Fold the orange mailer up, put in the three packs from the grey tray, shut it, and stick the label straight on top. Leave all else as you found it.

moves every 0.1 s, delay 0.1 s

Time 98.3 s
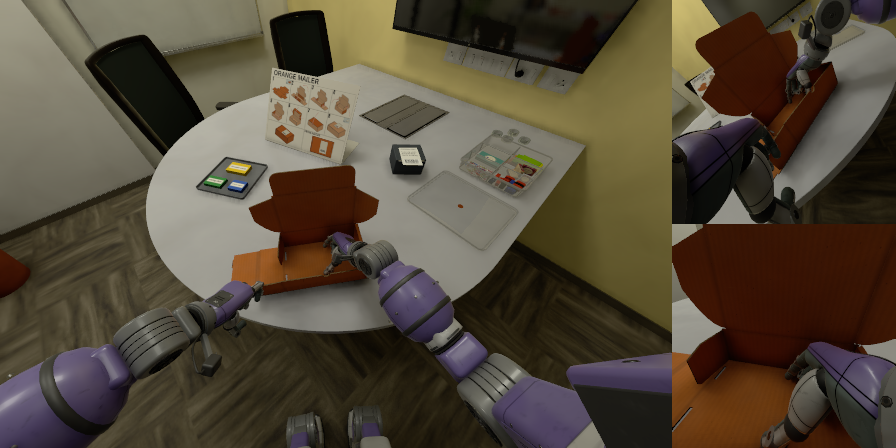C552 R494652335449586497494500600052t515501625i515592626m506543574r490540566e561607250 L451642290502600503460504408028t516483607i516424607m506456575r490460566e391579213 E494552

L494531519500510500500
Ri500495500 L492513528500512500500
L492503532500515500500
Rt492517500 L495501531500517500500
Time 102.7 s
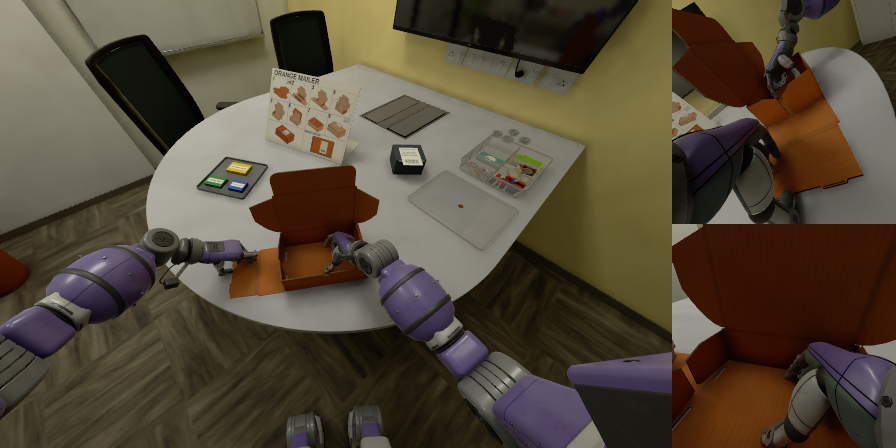C552 R494652336449586497493500600049t517503624i515590625m506543574r490540566e562607250 L431656329511599506410512458031t515486607i516423607m506456575r490460566e398579254 E494552

L510494502t502495498
Rt495506500i499501500 L511492503t503494497
Rt495505501 L511491502
Rt496505501 L513487503t504493496
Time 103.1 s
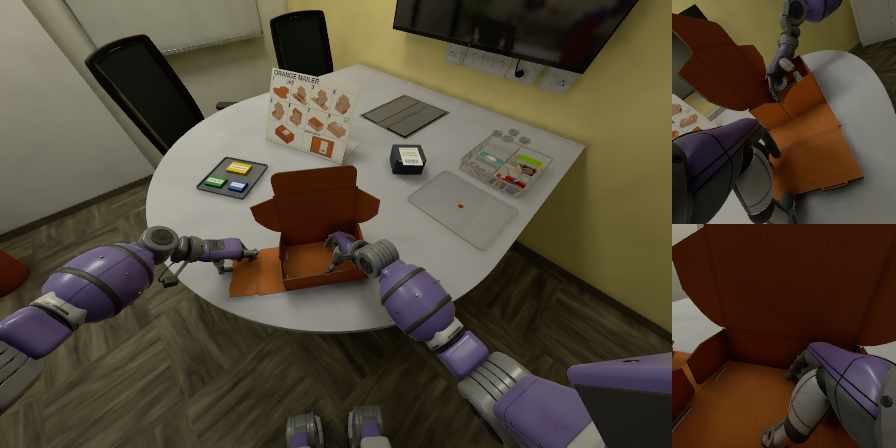C553 R495652336450586497493500600049t516503624i514592625m506543574r490540566e562607250 L432653329512599506410513458030t514485608i516423607m506456575r490460566e397578253 E494552

Rt496504501i500500501 L514482503t504494496
Rt495504500i500499501 L518480503
L520481503t503496497
Rt494503500i500497501 L522484504t502498498
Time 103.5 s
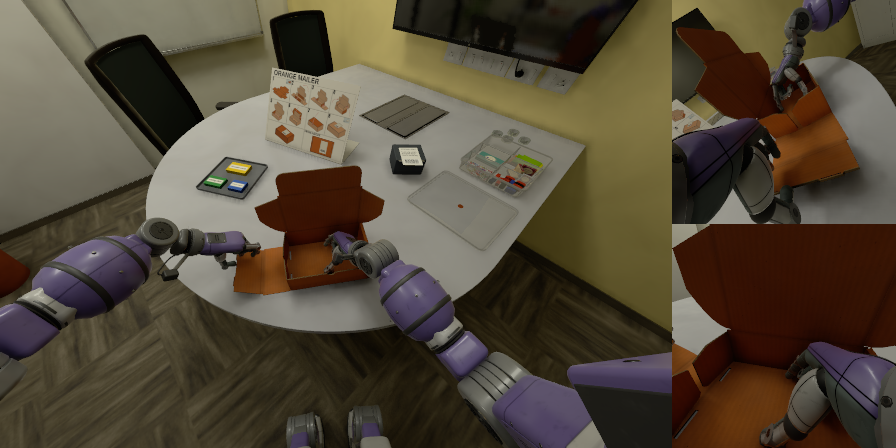C552 R495652336449586497494499600050t518503625i514594625m506543574r490540566e562607250 L437645330512599506410513458026t517480605i516423607m506456575r490460566e394575253 E494552

Ri500496501 L524488504t502499499
L526492503e501497506
R499514496t494502500i501495500 L522494503t501502500
L503492500
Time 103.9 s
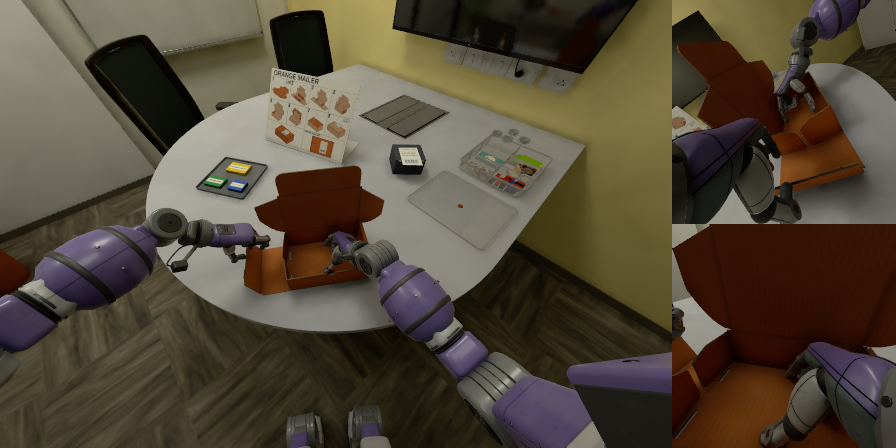C553 R494652336449586498494499600051t518503625i515594626m506543574r490540566e562607250 L444640331512599506410513458024t517478604i516423607m506456575r490460566e394574254 E494552

L482490497t500504501
Rt493503500i500495500 L467494495t499503501
Rt492503499 L465503495t498503501
Rt492502499i500494500 L476506496
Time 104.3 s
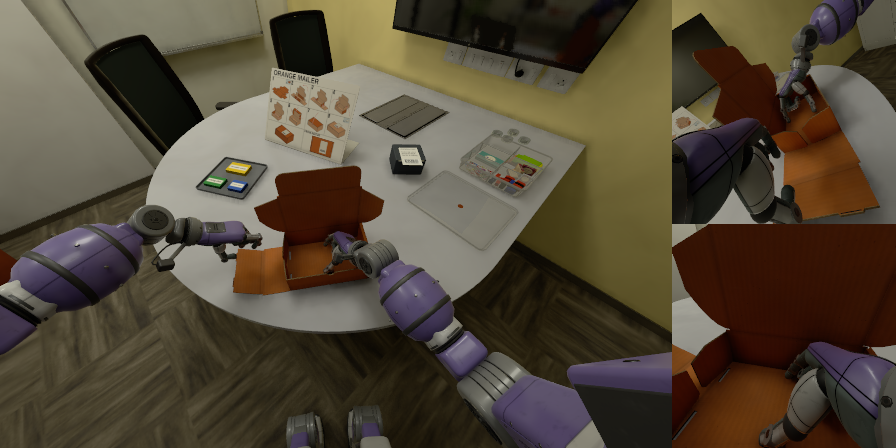C553 R494652336449586497494499600051t518502625i515593625m506543574r490540566e562607250 L435637329512599506410514458027t517482606i516423607m506456575r490460566e391571251 E494552

hold
Rt492502500
Ri499494501
Rt491503500
Le503506498
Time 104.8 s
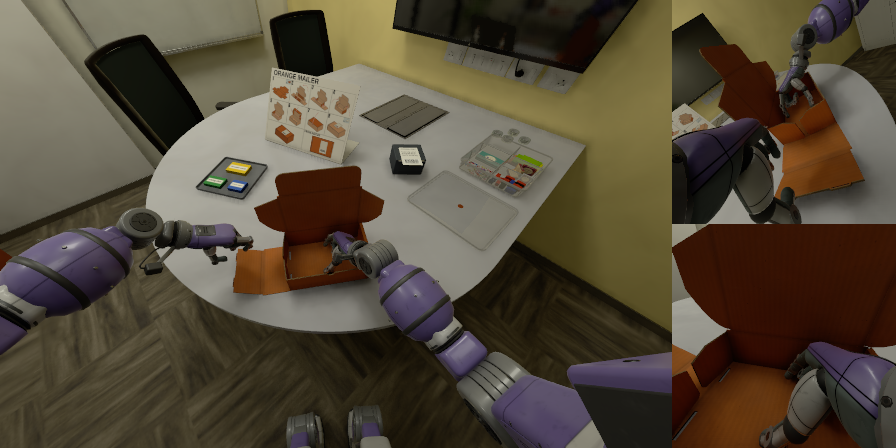C553 R494652336449586498494499600051t518502624i515592625m506543574r490540566e561607250 L433638329512599506410514458028t516483606i516423607m506456575r490460566e390571250 E494552

Le507514495
Le511520493
L500501501e513521494
Rt491503501 Le514521494
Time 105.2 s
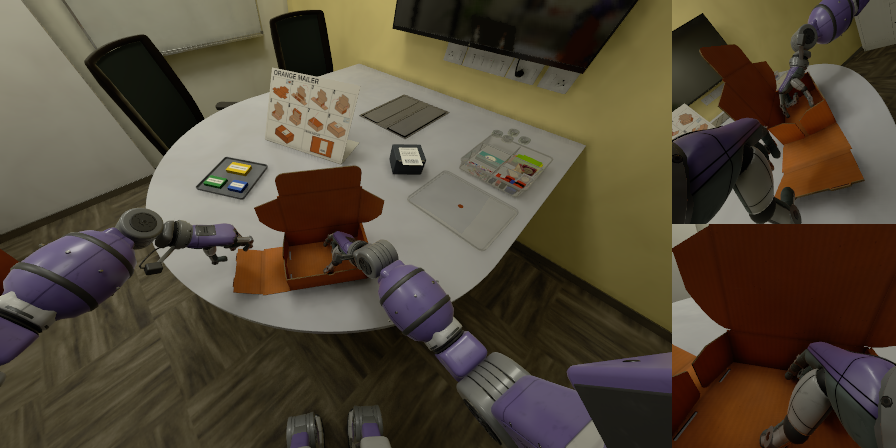C553 R494652336449586498494499600051t517502624i515592625m506543574r490540566e561607250 L433638329512599506410514458028t516483606i516423607m506456575r490460566e393576249 E494552

Le515520495
Le518521496
Rt491502500 Le520521497
Le520519498
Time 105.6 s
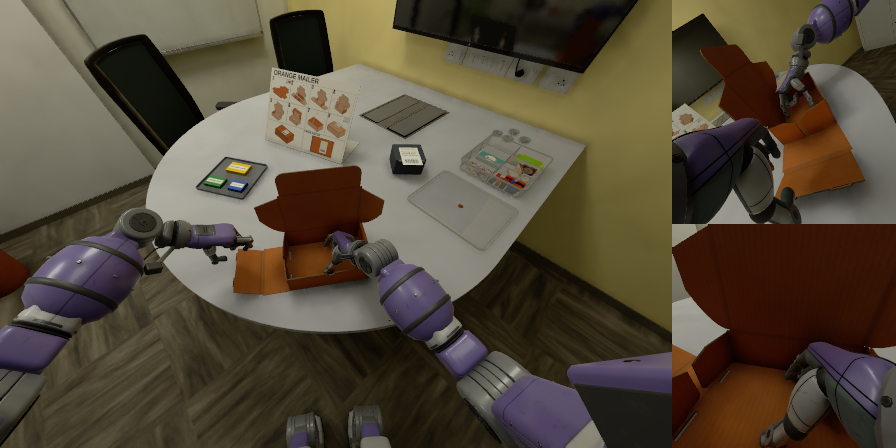C553 R494652336449586497494500600050t517502625i515592625m506543574r490540566e561607250 L433638329513599506410514458028t516483606i516423607m506456575r490460566e399584247 E494552

Rt491502499
hold
Ri500495501
hold
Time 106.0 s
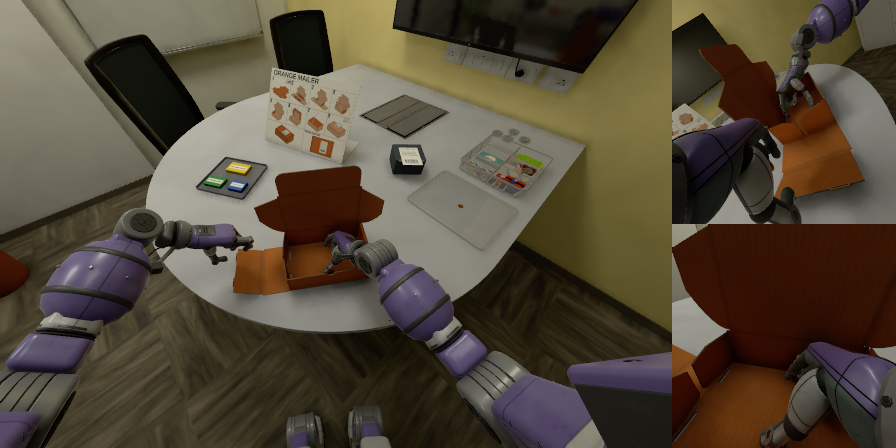C553 R494652336449586497494499600051t517502625i515592625m506543574r490540566e561607250 L433638329512599506410514458028t516483606i516423607m506456575r490460566e404589246 E494552

hold
L497502501498493496500t499503503i499497503
L494503500496487493500t499508510i499491511
L493503499494484491500t499511515i499489517
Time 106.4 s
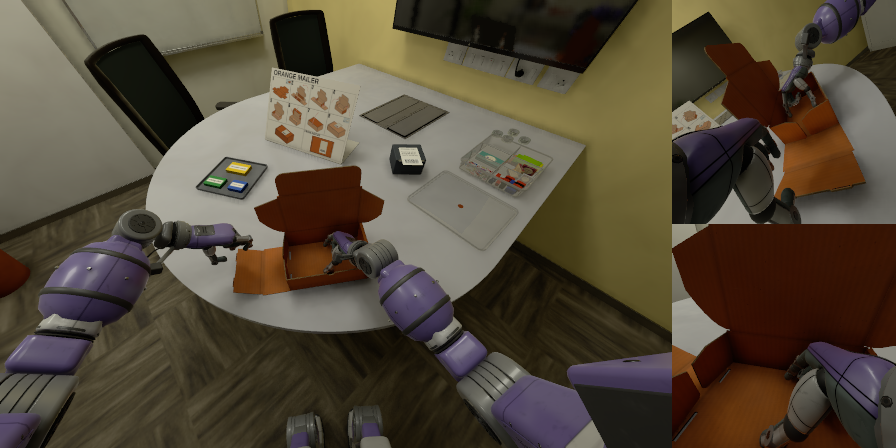C553 R494652336449586498494499600051t517502625i515591626m506543574r490540566e561607250 L432638329517599505415517450034t515486611i515419613m506456575r490460566e404590245 E494552

L493502499494484491500t499511513
L493503499495484491500t501506507
L493504499495484491500t502502502i500497501
L493504499495483490500t501501501
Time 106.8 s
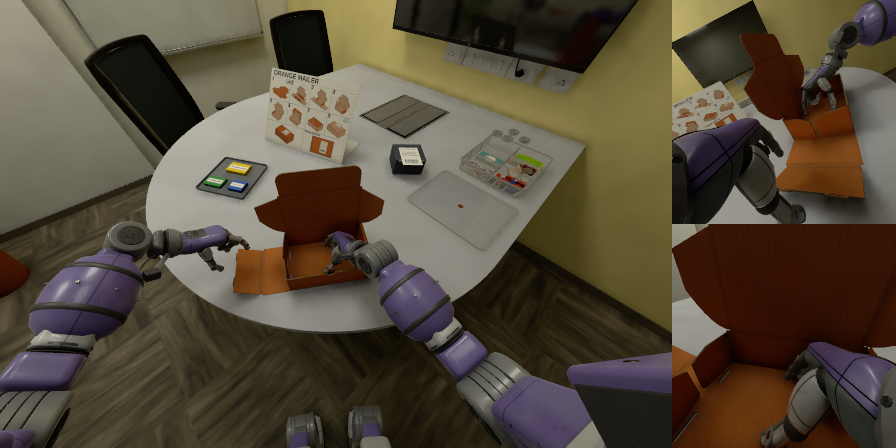C553 R494652336449586498494499600050t517502625i515591626m506543574r490540566e561607250 L430639328529596502432522430049t516497624i515410625m506456575r490460566e405592240 E494552

L493503499494483490500i500498500
Ri500496500 L494503499494484491500t499502500
Rt490501499 L494503499494484491500t499501500e506507488
L494503499495484491500
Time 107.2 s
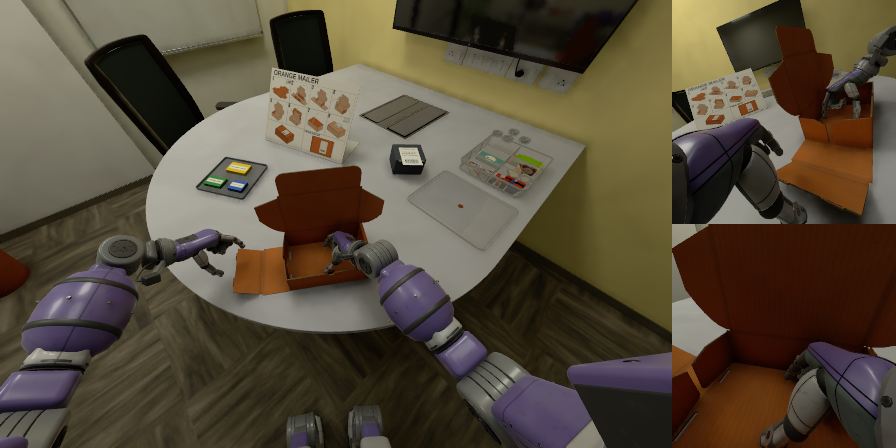C553 R494652336449586498494499600051t517502625i515592626m506543574r490540566e561607250 L428640327539592502450523416051t516498624i515408625m506456575r490460566e405593237 E494552

L494504498495484491500
L493504498495484491500
L493504498494484491500
L494503498494483491500
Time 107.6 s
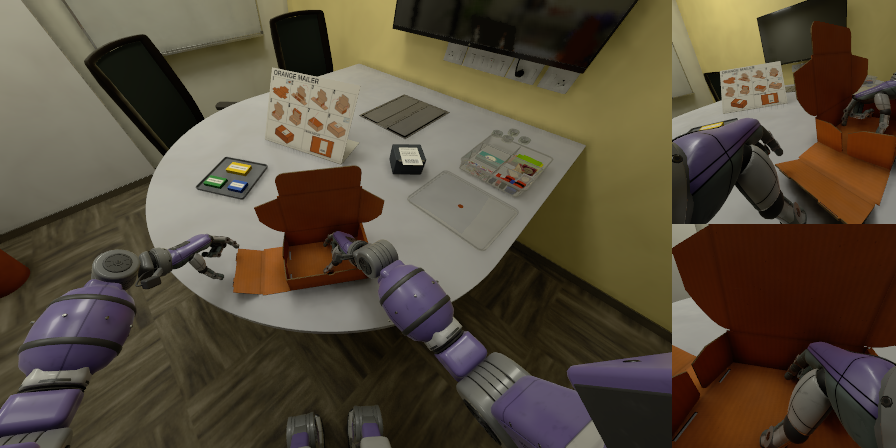C553 R494652336449586498494499600051t517502624i515592625m506543574r490540566e561607250 L425641326552585506477521405051t515498624i515408625m506456575r490460566e408596230 E494552

L494503498495484491500
L494503498495484491500
L494504499495484491500
L497509499494486490500
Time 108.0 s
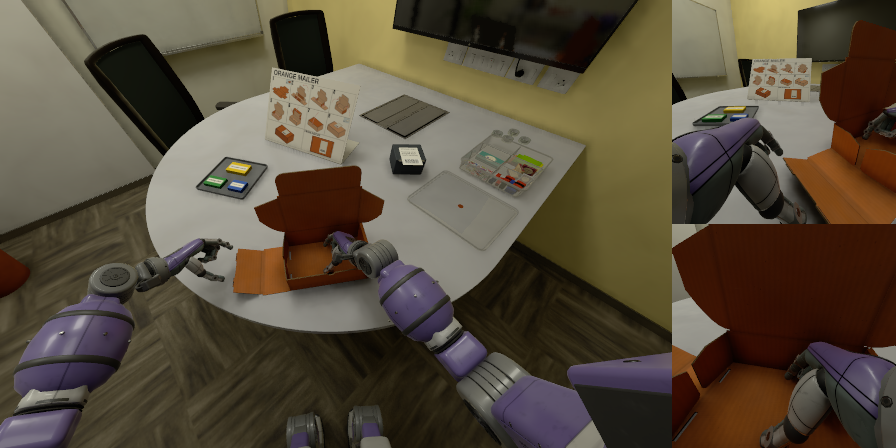C553 R494652336449586498494499600051t517502624i515592625m506543574r490540566e561607250 L423641326560579513502515401051t515498624i515408625m506456575r490460566e410597225 E494552

L501516500493488488500
L506525502492492486500
L512529504492495486500
L524523505495497490500
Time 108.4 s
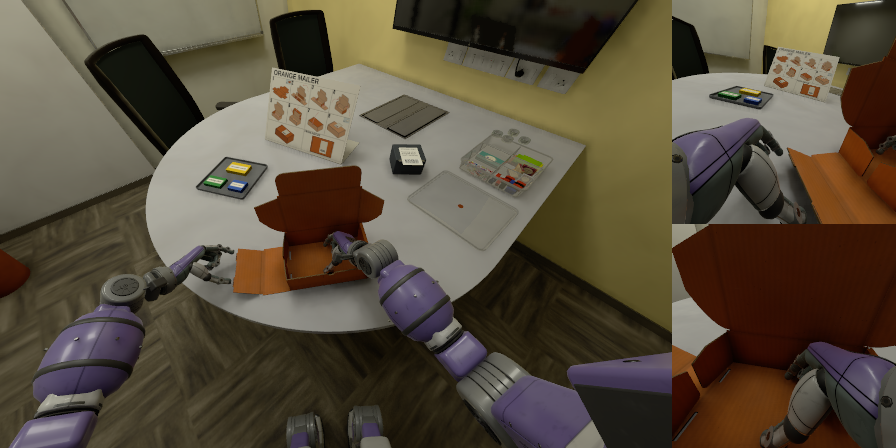C553 R494652336449586498494499600051t517502624i515592625m506543574r490540566e561607250 L426650326572568514517502401051t515498624i515408625m506456575r490460566e415600227 E494552

Rt490502500 L533513506498497496500
L533505506
L526502505499497500500
Rt489501500 L517499504493495498500
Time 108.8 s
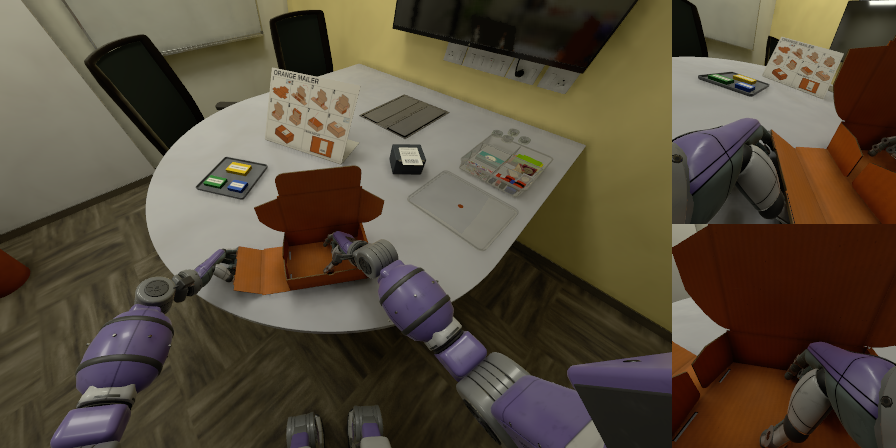C553 R494652336449586497494500600051t517502624i515592625m506543574r490540566e561607250 L438653328574566515520499402051t515498624i515408625m506456575r490460566e421603227 E494552

L510496503487495496500
L505495504484495495500
L505496504485497495500
L508497505487504496500
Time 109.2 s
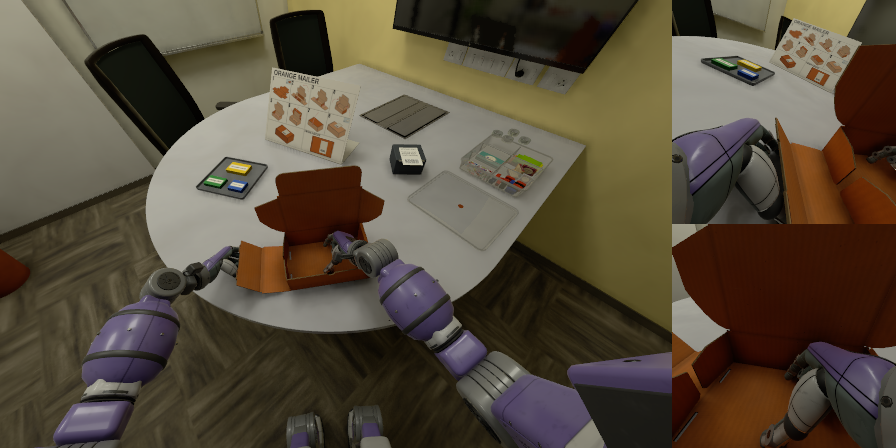C553 R494652336449586497494500600050t516502625i515591625m506543574r490540566e561607250 L441651329577563508526480406052t511499624i515408625m506456575r490460566e419602230 E494552

Rt490501499 L511496506490512495500t505498500
L512488507492512492500t506498501
L513478507493508488500t507498501
Rt490501499i499497501 L514477506492500486500t507498501
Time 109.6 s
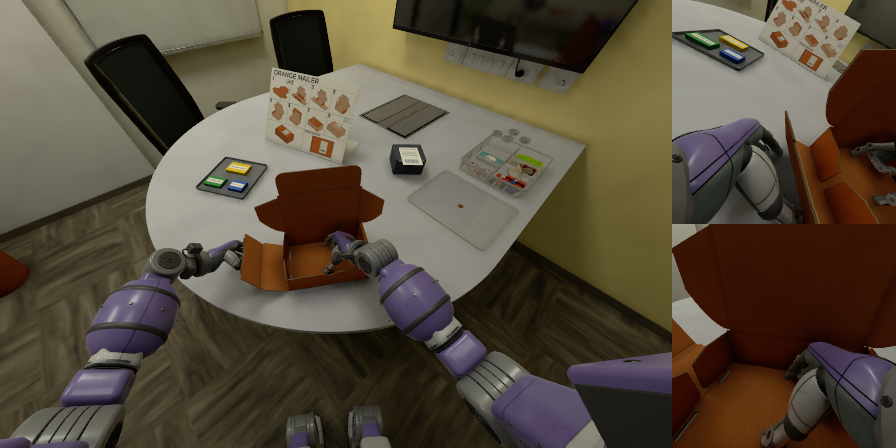C553 R494652336449586497494500600050t517502625i515591625m506543574r490540566e561607250 L445647330582557490511468406051t513499624i515408625m506456575r490460566e417600238 E494552

L515482505491493486500
Ri499498500 L515489503491488487500
L515493502493485487500
L515495502494484488500t502500500
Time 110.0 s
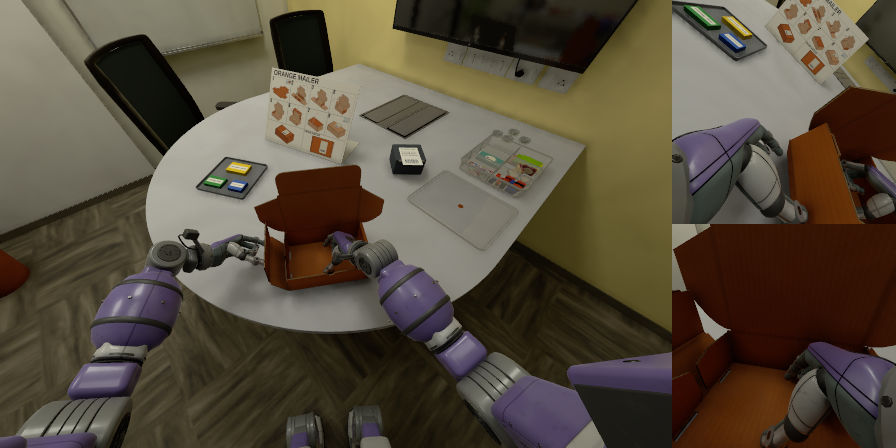C553 R494652336449586497494499600050t516502624i515591626m506543574r490540566e561607250 L453639332593537496515454413051t517498625i515408625m506456575r490460566e420601238 E494552

Rt491500499 L514496502495484489500
Ri500498500 L514498502498483490500t500500499
L514500501500482492500
L515501501502481493500
